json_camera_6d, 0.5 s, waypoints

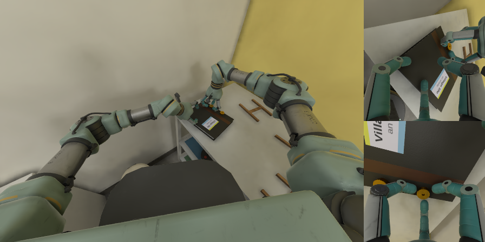R 182 -90 760, 0 63 78, -47 -69 56, 36, tips 0 -26 132, 22 12 133, -22 13 132. L 64 -43 691, 51 7 86, 52 -82 -24, 64, tips 0 40 146, 34 -20 147, -35 -20 146. Base. Head -8 51. Camera 1340, 0 -63 -78
{"right": {"position": [0.182, -0.090, 0.760], "rotation": [-0.885, 0.362, -0.293, -0.466, -0.687, 0.558], "gripper": 0.036, "thumb": [0.000, -0.026, 0.132], "index": [0.022, 0.012, 0.133], "middle": [-0.022, 0.013, 0.132]}, "left": {"position": [0.064, -0.043, 0.691], "rotation": [-0.684, -0.569, 0.456, 0.519, -0.819, -0.243], "gripper": 0.064, "thumb": [0.000, 0.040, 0.146], "index": [0.034, -0.020, 0.147], "middle": [-0.035, -0.020, 0.146]}, "base": [0.000, 0.000, 0.000], "head": [-0.141, 0.889]}

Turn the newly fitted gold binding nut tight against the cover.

{"right": {"position": [0.181, -0.089, 0.759], "rotation": [0.147, 0.769, -0.622, -0.989, 0.116, -0.090], "gripper": 0.036, "thumb": [0.000, -0.026, 0.132], "index": [0.022, 0.012, 0.132], "middle": [-0.023, 0.013, 0.133]}, "left": {"position": [0.063, -0.038, 0.695], "rotation": [-0.685, -0.566, 0.458, 0.521, -0.821, -0.235], "gripper": 0.072, "thumb": [0.000, 0.040, 0.147], "index": [0.037, -0.027, 0.148], "middle": [-0.037, -0.028, 0.148]}, "base": [0.000, 0.000, 0.000], "head": [-0.141, 0.889]}
